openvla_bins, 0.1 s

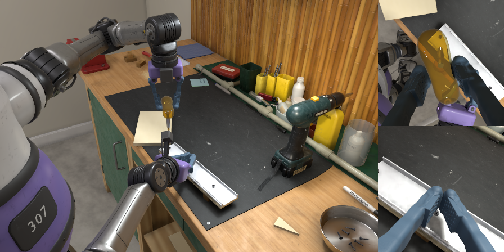R 1 92 933, 44 -13 89, 88 26 -40, 0. L -61 -64 933, 1 83 56, 99 -9 10, 29. Camera 1513, 0 -83 -55

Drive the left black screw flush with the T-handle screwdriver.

128 129 129 128 128 128 0 128 137 134 129 125 127 1
